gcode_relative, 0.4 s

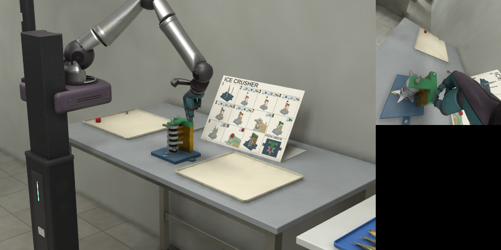R 374 -285 161, 0 0 -100, 44 90 0, 0, tips 13 36 123, 16 58 124, 6 43 67, -9 40 59, -21 40 54. Base. Camera -1142 -1862 813, 66 69 -30, 72 -69 0

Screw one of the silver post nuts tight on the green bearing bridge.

G91 G1 X0.6 Y-0.1 Z-0.4 A-0.1 B-0.3 C-38.4 S0.0
M100 (thumb) 0.2 -4.1 2.3
M100 (index) -0.8 4.2 2.8
M100 (middle) 0.0 0.1 -1.8
M100 (ring) -0.7 1.3 -2.5
M100 (little) -0.2 0.6 -1.2
